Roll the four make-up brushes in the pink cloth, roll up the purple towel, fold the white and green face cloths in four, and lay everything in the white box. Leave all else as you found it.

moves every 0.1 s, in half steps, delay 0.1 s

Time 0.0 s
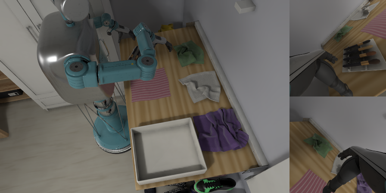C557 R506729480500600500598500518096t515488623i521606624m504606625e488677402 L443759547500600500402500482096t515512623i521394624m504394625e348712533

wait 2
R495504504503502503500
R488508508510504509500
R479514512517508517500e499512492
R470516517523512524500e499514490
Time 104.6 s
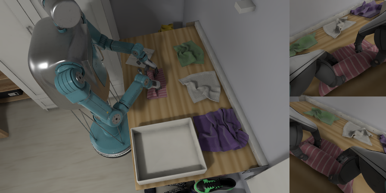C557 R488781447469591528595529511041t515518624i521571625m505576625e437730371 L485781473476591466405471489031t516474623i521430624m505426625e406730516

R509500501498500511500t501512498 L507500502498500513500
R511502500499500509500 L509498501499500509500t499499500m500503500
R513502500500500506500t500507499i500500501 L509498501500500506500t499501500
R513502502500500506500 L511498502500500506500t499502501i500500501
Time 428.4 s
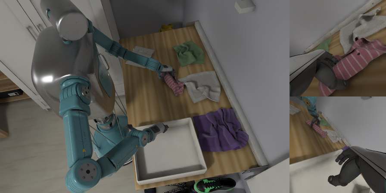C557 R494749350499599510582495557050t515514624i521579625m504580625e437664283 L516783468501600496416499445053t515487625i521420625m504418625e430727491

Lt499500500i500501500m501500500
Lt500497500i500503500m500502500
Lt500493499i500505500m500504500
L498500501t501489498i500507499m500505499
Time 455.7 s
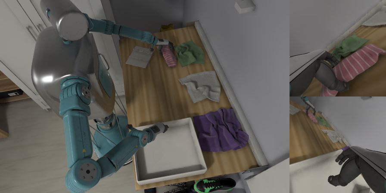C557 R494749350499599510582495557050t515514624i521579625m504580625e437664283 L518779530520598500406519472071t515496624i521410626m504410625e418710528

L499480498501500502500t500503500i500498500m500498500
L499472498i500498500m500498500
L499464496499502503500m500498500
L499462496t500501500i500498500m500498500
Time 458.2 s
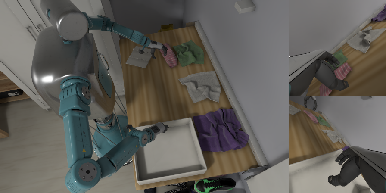C557 R494748350499599510582495557050t515514624i521579625m504580625e437664283 L504755496514599498403514482060t515491625i521415626m504416625e413706533

L520508531499496503500t500506500i500495500m500495500
L529514545501494502500
L533516550501494502500t500505500i500495500m500495500
L533518550501494504500t500504500i500496500m500495500
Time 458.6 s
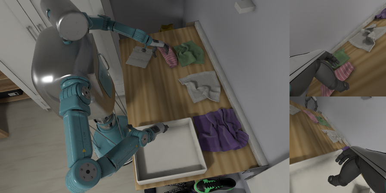C557 R494749350499599510582495557050t515514624i521579625m504580625e437664283 L510757504513599498403512478071t515496625i521410626m504411625e415705533

L532518548501494504500t500505500i500495500m500494500
L531518544499496503500t500505500i500496500m500495500
L527520539499496503500t500505500i500495500m500495500
L524520536501496504500
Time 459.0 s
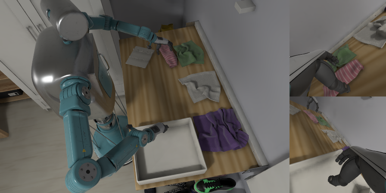C557 R494748350499599510582495557050t515514624i521579625m504580625e437664283 L516761513510599498404509475083t515502625i521404626m504404625e419705532

L520522533501496504500t500503500i500496500m500497500
L519520529499496503500m500498500
L517522524499498503500t501502500m500498500
L516524520499498503500
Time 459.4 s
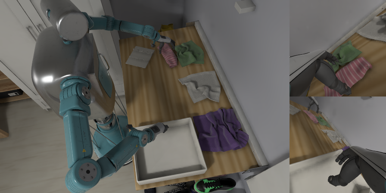C557 R494749350499599510582495557050t515514624i521579625m504580625e437664283 L519765519508600498404507472089t515505625i521400626m504401625e423705531

L514526521499498504500t500502500i500499500m500498500
L513528519499498504500
L512526517499498504500t500501500i500499500
L510528511499498504500
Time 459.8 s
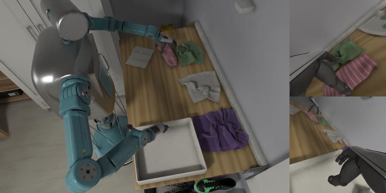C557 R494748350499599510582495557050t515514624i521579625m504580625e437664283 L522771523504600497404503471093t515507624i521399626m504399626e427706528

L508526510
L504526505499500503500
L501524502
L501522502
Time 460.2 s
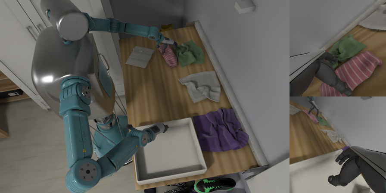C557 R494748350499599510582495557050t515514624i521579625m504580625e437664283 L523777525502600497404501471093t515507625i521399626m504399626e429707525

L500520500
L500518500
L500518500501500502500
L500518500
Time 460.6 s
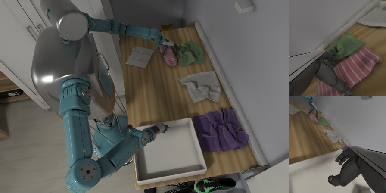C557 R494748350499599510582495557050t515514624i521579625m504580625e437664283 L523780525502600497404501471093t515507624i521399626m504399626e430708523

L500514500
L500510500
L500506500
hold
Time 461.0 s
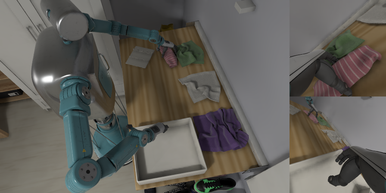C557 R494748350499599510582495557050t515514624i521579625m504580625e437664283 L523783525502600497404501471093t515507624i521399626m504399626e431709522

hold
hold
hold
Lt500499500
L499502498t500495501i499503501m500502500
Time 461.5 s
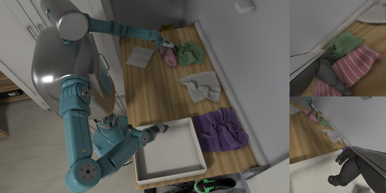C557 R494749350499599510582495557050t515514624i521579625m504580625e437664283 L523783525502600497404501471093t515507624i521399626m504399626e431709522

Lt500498500i500502500m500499500
L497502499t500495501i500503501m500502500
L498502501t500491502i500506501m500504500
Lt500499500i500498499
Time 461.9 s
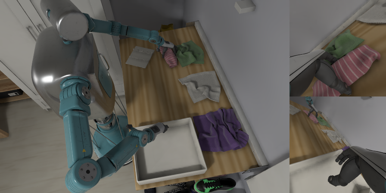C557 R494749350499599510582495557050t515514624i521579625m504580625e437664283 L523783524502600497404501471086t515503625i521403627m504400626e431709522

Lt500501499
Li500498498
Lt500501500i500499500m500502500
Lt500493501i500505501m500505500
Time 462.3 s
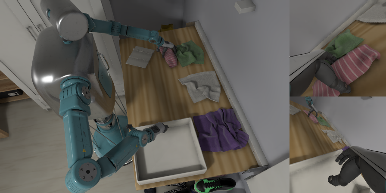C557 R494749350499599510582495557050t515514624i521579625m504580625e437664283 L523784525502600497404501471084t515502625i521403626m504404625e431709522

Lt500501500i500499500m500500499
L499500498t500497500i500503500m500500499
Lt500504499i500497499m500499500
Lt500500499i500502499
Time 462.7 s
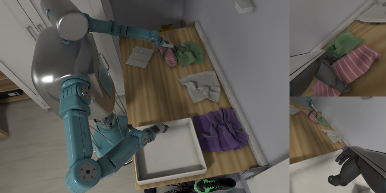C557 R494749350499599510582495557050t515514624i521579625m504580625e437664283 L523784524502600497404501471080t515500625i521404626m504406625e431709522

Lt500501500i500499500m500502501
Lt500493501i500504501m500505500
Lt500501500i500499500m500501500
Lt500495500i500504500m500501500
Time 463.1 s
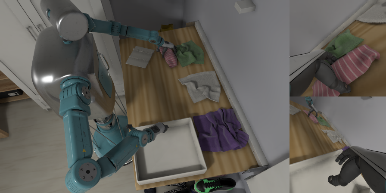C557 R494749350499599510582495557050t515514624i521579625m504580625e437664283 L523784524502600497404501471076t515498625i521405626m504409625e431709522

Lt500490500i500507500m500502500
Lt500486501i500509501m500504500
Lt500487500i500509500m500505500
Lt500490499i500507500m500505500
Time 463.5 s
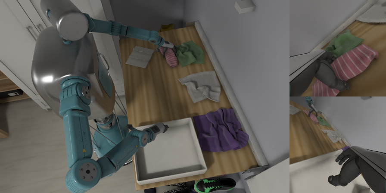C557 R494748350499599510582495557050t515514624i521579625m504580625e437664283 L523784524502600497404501471062t516489626i521413627m504411625e431709522

Lt500493498i500505499m500505499
Lt500493498i500506499m500507499
L498500501t500495499i500507499m500508500
Lt500497499i500505499m500505500
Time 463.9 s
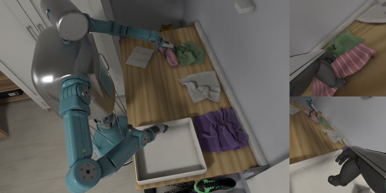C557 R494749350499599510582495557050t515514624i521579625m504580625e437664283 L523784524502600497404501471047t515481624i521420626m504419625e431709522

Lt500504500i500500499m500499500
Lt500510500i500494500m500494500
Lt500511500i500493500m500493500
Lt500508500
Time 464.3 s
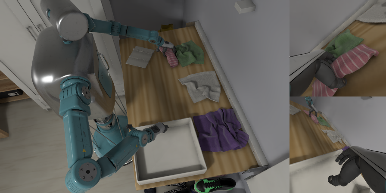C557 R494749350499599510582495557050t515514624i521579625m504580625e437664283 L523784524502600497404501471054t515487624i521418625m504417625e431709522

hold
hold
hold
Lt500498500i500502500m500502500
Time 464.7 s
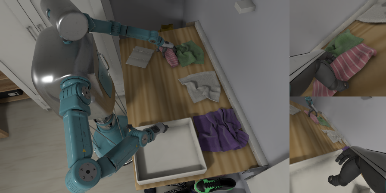C557 R494748350499599510582495557050t515514624i521579625m504580625e437664283 L523784524502600497404501471063t515492624i521414625m504414625e431709522

hold
Li500501500m500500501
Lt500492500i500504500m500501500
Lt500486500i500508500m500504500
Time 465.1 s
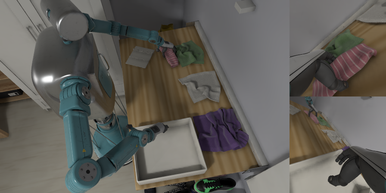C557 R494748350499599510582495557050t515514624i521579625m504580625e437664283 L523784524502600497404501471060t515491624i521416625m504415625e431709522

Lt501483498i500511499m500506499
Lt501485498i500511499m500507499
hold
Li500506500m500505500
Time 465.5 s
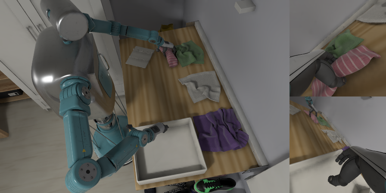C557 R494749350499599510582495557050t515514624i521579625m504580625e437664283 L523784524502600497404501471035t516474623i521426624m504421624e431709522

Lt499499500i500503500
Lt499500500
Lt499503501i500501500
Lt500503501i500499500m500499500
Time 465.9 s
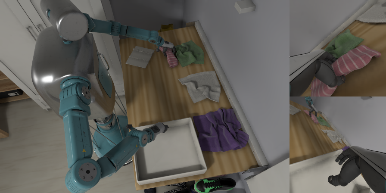C557 R494749350499599510582495557050t515514624i521579625m504580625e437664283 L523783524502600497404501471033t515475623i521427625m504425624e431709522

Lt500506502i500499501m500501501
Lt500502501m500500501
Lt500495499i500503500m500501500
Lt501486497i500508498m500504499
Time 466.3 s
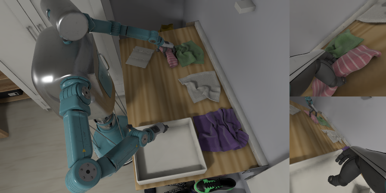C557 R494749350499599510582495557050t515514624i521579625m504580625e437664283 L523784524502600497404501471037t515478625i521427626m504425625e431709522

Lt501485497i500509498m500505499
Lt501487497i499509498
Lt501487497i499509498m500504499
Li499510498
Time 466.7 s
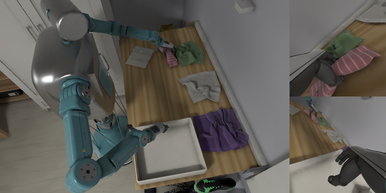C557 R494748350499599510582495557050t515514624i521579625m504580625e437664283 L523783524502600497404501471030t515473623i521429625m504427625e431709522

hold
Lt501487497m500504499
L497502499
hold
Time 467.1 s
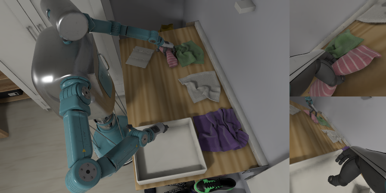C557 R494748350499599510582495557050t515514624i521579625m504580625e437664283 L522783524502600497404501471029t515473624i521429625m504428625e430709522

L500502500
hold
hold
hold
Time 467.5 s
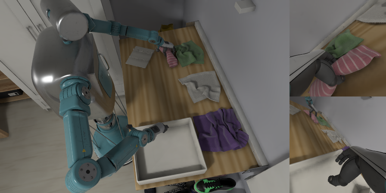C557 R494749350499599510582495557050t515514624i521579625m504580625e437664283 L522784524502600497404501471029t515473624i521429625m504428625e430709522

hold
hold
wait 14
L500500500500498500500
L500498500
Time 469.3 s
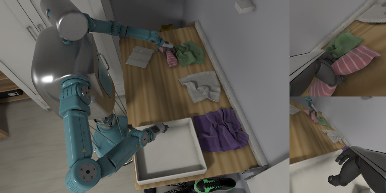C557 R494748350499599510582495557050t515514624i521579625m504580625e437664283 L522783524502600497404501471029t515473624i521429625m504428625e430710522

L500496500
L500494500
L499494498t501487497i500510498m500505499
L499494498
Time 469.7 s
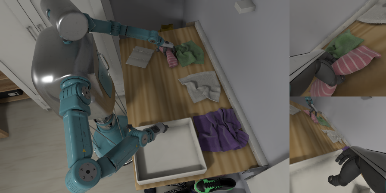C557 R494748350499599510582495557050t515514624i521579625m504580625e437664283 L522783524502600497405501470028t515472624i521429625m504428625e430709523

L499492498i500510498
L501492497t501486496i500510498
L501492497i500509498m500504499
L499492496t500495499i500504499m500502500
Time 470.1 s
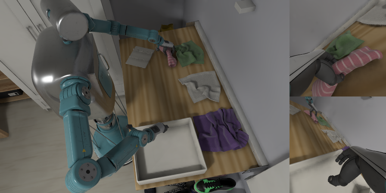C557 R494748350499599510582495557050t515514624i521579625m504580625e437664283 L522781524502600497405501470019t516467623i521434624m504431624e430709523

L499492496t500501501i500501500m500500501
L499490496t500502501e498492507
L500488494m500500501e499492509
L499486492t500498500i500502500m500502500e496494508
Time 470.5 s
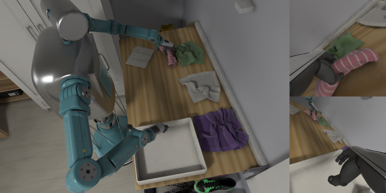C557 R494748350499599510582495557050t515514624i521579625m504580625e437664283 L522778523502600497405501470017t516466623i521436624m504431625e429708525

L499488492t500496500i500503500
L499486490t500495499i500504500m500503499
L498486488t501494498i500504499m500503499
L496486484499502498500t501493498i500505499m500504499
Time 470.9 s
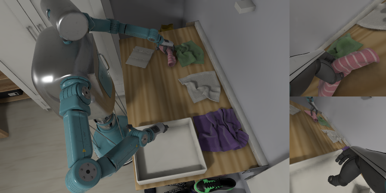C557 R494748350499599510582495557050t515514624i521579625m504580625e437664283 L522776521502600497405501470014t515464623i521437625m504433625e428708526

L496486484t501492497i500506498
L498486484t501491497m500504499
L499488485500502500500t501490497i499507498
L498492488t501489497m500504499
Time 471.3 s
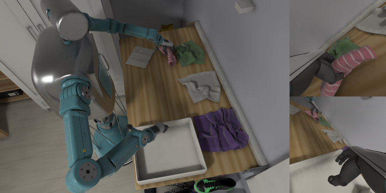C557 R494748350499599510582495557050t515514624i521579625m504580625e437664283 L521773517503600497404502471012t516464623i521439624m504435625e427707526

L499494492
Li500507498
Lt501489496i500508498m500504499
L500500500
